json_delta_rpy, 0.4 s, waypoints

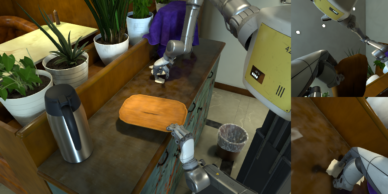R 262 -618 972, -24 -3 -97, 78 -61 -17, 27, tips 14 21 134, 16 81 136, 7 47 81, -11 43 72. L 390 -143 1027, 35 -93 12, 18 -6 -98, 0, tips 17 -41 133, 20 -59 134, 3 -55 134, -12 -58 130. Camera 681 456 1703, -22 -76 -61, -96 29 -2

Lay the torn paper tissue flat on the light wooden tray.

{"right": {"position": {"x": -18.8, "y": 55.6, "z": -0.2}, "rotation": {"roll": 5.5, "pitch": -2.8, "yaw": 5.4}, "thumb": {"thumb_x": -0.3, "thumb_y": 0.2, "thumb_z": 0.0}, "index": {"index_x": 0.0, "index_y": 0.0, "index_z": -1.0}, "middle": {"middle_x": 0.0, "middle_y": -0.2, "middle_z": 0.4}, "ring": {"ring_x": -0.2, "ring_y": 0.0, "ring_z": 0.3}}, "left": {"position": {"x": -0.2, "y": 0.0, "z": 0.9}, "rotation": {"roll": -0.6, "pitch": -0.3, "yaw": 0.0}, "thumb": {"thumb_x": -1.0, "thumb_y": -39.0, "thumb_z": -22.0}, "index": {"index_x": 1.7, "index_y": 20.2, "index_z": -8.8}, "middle": {"middle_x": 2.3, "middle_y": 11.9, "middle_z": -6.5}, "ring": {"ring_x": 0.0, "ring_y": 1.0, "ring_z": 0.0}}}
